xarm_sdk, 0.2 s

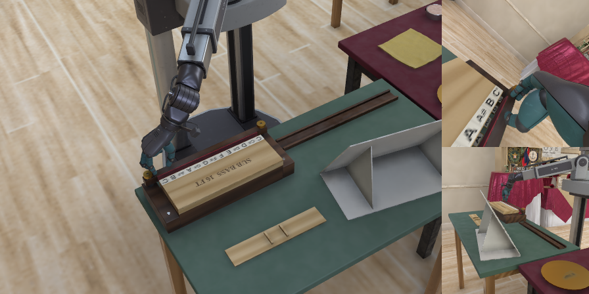R 476 -466 105, -1 0 -100, 0 -100 0, 34, tips 15 22 121, 23 71 122, 6 72 122, -9 31 78, -18 32 70. Base. Camera 1606 -793 1334, -64 30 -71, 48 87 -7
arm.set_servo_cartesian([475.7, -466.4, 105.1, 180.0, 0.5, 0.3])
arm.set_gripper_position(308)
arm.move_thumb(15.3, 22.5, 121.5)
arm.move_index(23.1, 70.6, 122.3)
arm.move_middle(5.7, 71.9, 122.5)
arm.move_ring(-8.5, 31.4, 78.3)
arm.move_little(-17.7, 31.9, 69.7)
base.move(0.0, 0.0, 0.0)

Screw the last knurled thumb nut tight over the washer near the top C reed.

arm.set_servo_cartesian([481.6, -467.5, 105.7, 180.0, 0.4, 0.3])
arm.set_gripper_position(348)
arm.move_thumb(15.4, 23.2, 121.6)
arm.move_index(24.9, 77.7, 123.1)
arm.move_middle(6.0, 72.9, 122.8)
arm.move_ring(-8.5, 31.0, 77.8)
arm.move_little(-17.5, 32.1, 70.3)
base.move(0.0, -0.1, 0.0)
